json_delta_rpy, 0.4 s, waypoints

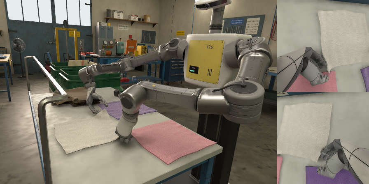R 566 -310 853, -63 57 -53, 60 -8 -80, 30, tips 15 28 134, 25 74 136, 7 74 135, -11 74 131. L 566 -16 852, -63 -57 -53, -59 -8 80, 30, tips 15 -27 134, 25 -73 135, 7 -74 135, -12 -74 131. Base. Camera 951 637 1236, -53 -81 -26, -84 54 4

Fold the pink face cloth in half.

{"right": {"position": {"x": 0.2, "y": -28.1, "z": 4.6}, "rotation": {"roll": 0.0, "pitch": 0.1, "yaw": 0.0}, "thumb": {"thumb_x": -0.6, "thumb_y": -1.6, "thumb_z": 0.0}, "index": {"index_x": 0.0, "index_y": 1.5, "index_z": 0.0}, "middle": {"middle_x": 0.0, "middle_y": 1.5, "middle_z": 0.0}, "ring": {"ring_x": 0.0, "ring_y": 1.5, "ring_z": 0.0}}, "left": {"position": {"x": -0.3, "y": 28.7, "z": 4.7}, "rotation": {"roll": 0.0, "pitch": 0.1, "yaw": -0.1}, "grip": 0.28, "thumb": {"thumb_x": -0.2, "thumb_y": 0.9, "thumb_z": 0.0}, "index": {"index_x": 0.0, "index_y": -1.5, "index_z": 0.0}, "middle": {"middle_x": 0.0, "middle_y": -1.0, "middle_z": 0.0}, "ring": {"ring_x": 0.0, "ring_y": -1.6, "ring_z": 0.0}}}
